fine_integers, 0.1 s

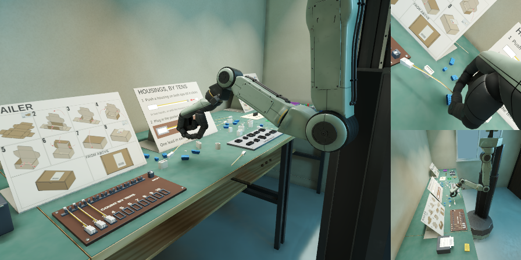R 376 -261 878, 5 -5 -100, 86 -51 7, 0, tips 23 50 128, 25 64 130, 8 54 76, -13 52 67. Base. Camera 427 632 1157, -7 -96 -26, -100 8 -2
37565,-26097,87751,26669,15192,319,0,2267,4952,12799,2539,6401,12990,821,5415,7618,-1343,5206,6702,0,0,0

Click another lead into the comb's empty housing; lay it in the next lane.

39929,-23393,87745,24378,18639,760,0,2414,5937,12237,2701,5486,12399,823,5417,7610,-1342,5214,6704,-1,1,-2
